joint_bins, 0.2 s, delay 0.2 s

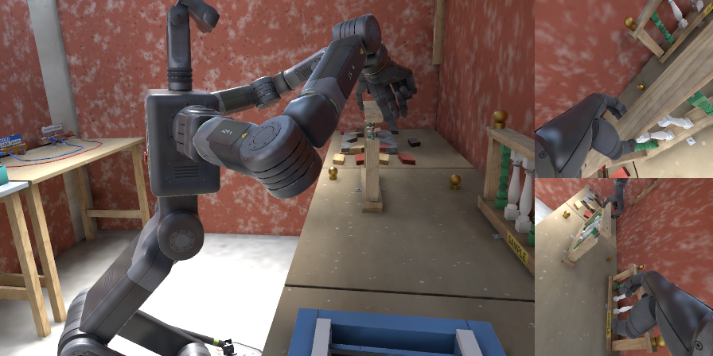R joints 86 80 -45 115 94 -73 -8, 445 -334 1137, 33 -7 -94, 73 65 21, 50, tips 15 14 124, 24 79 126, 7 80 126, -10 40 66, -21 39 60. L joints 99 21 -65 65 60 -83 5, 669 139 1102, 13 26 -96, -88 48 1, 44, tips 16 -18 124, 24 -77 125, 6 -77 125, -10 -43 56, -22 -42 51. Torso joints 252. Base. Camera -77 -1102 1267, 27 92 -27, 95 -29 -6

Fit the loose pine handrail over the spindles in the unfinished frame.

128 128 128 128 128 128 128 135 128 128 128 128 128 128 128 128 128 128 128 128 128 128 128 128 126 126 126 128 126 125 77 128 128 128 128 128 128 128 128 128 128 128 128 128 128 128 128 128 128 128
